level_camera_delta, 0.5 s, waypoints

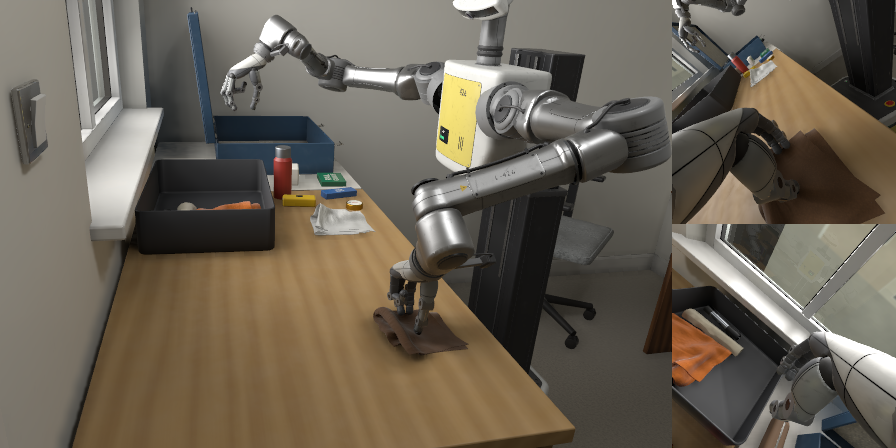R -258 268 1620, 0 100 1, -94 0 -33, 39, tips 14 23 134, 26 78 135, 7 78 135, -11 43 71. L 169 527 896, 0 100 2, 29 2 -96, 49, tips 13 -18 134, 26 -83 136, 7 -83 135, -11 -43 71. Base. Camera 551, 2 36 93, 100 -5 0

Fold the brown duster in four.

R500500500500500500501t500500500i500500500m500500500r500500499 L500504500500500500496t501495500i500503499m499501500r500500500
